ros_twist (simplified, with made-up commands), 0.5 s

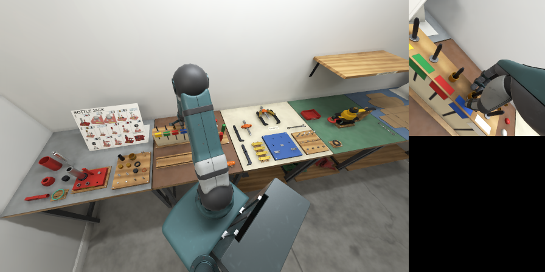R 552 -235 161, 0 0 -100, 89 -46 0, 23, tips 15 26 125, 21 65 126, 4 64 126. Base. Head -46 52. Camera -7 119 866, 43 -44 -79, -72 -70 0

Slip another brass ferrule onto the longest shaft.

twist: {linear: {x: -0.001, y: -0.002, z: 0.052}, angular: {x: 0.00, y: 0.00, z: 0.00}}
gripper: {position: 0.023}
thumb: {thumb_x: -0.001, thumb_y: 0.003, thumb_z: 0.000}
index: {index_x: 0.001, index_y: -0.003, index_z: 0.000}
middle: {middle_x: 0.000, middle_y: 0.003, middle_z: 0.000}
cmd_vel: {linear: {x: 0.000, y: 0.000}, angular: {z: 0.000}}
head: {pan: 0.00, tilt: 0.00}
